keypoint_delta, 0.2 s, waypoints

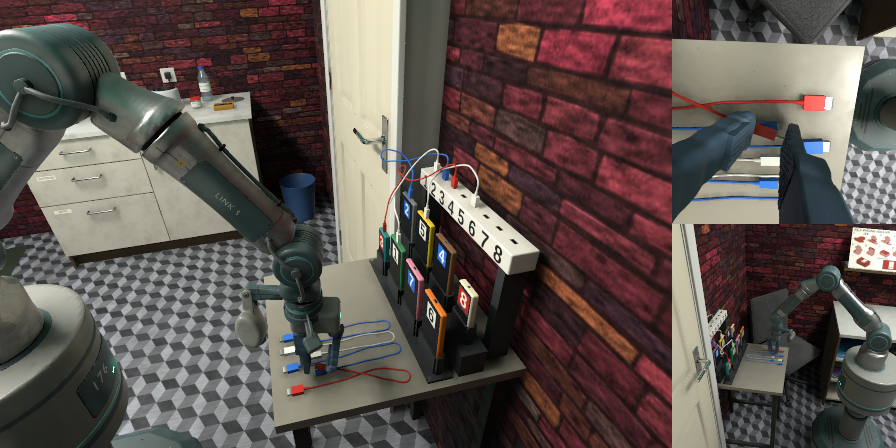R -83 591 471, -2 100 -1, -100 -2 5, 30. Base. Camera 1360, -3 52 85, 100 6 0

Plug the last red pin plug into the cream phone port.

R499509504496501500505501501 B500500500
